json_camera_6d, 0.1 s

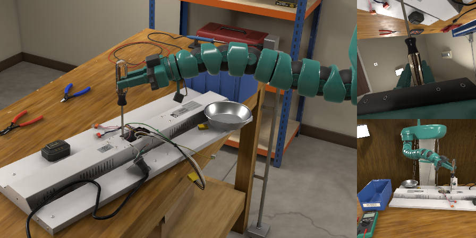R -149 -99 1347, -96 26 6, 8 49 -87, 25. Camera 808, 3 -87 -49
{"arm": {"position": [-0.149, -0.099, 1.347], "rotation": [0.257, 0.833, 0.490, 0.079, 0.487, -0.870], "gripper": 0.025}}

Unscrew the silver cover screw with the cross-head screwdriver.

{"arm": {"position": [-0.145, -0.094, 1.349], "rotation": [0.257, 0.812, 0.524, 0.168, 0.496, -0.852], "gripper": 0.000}}
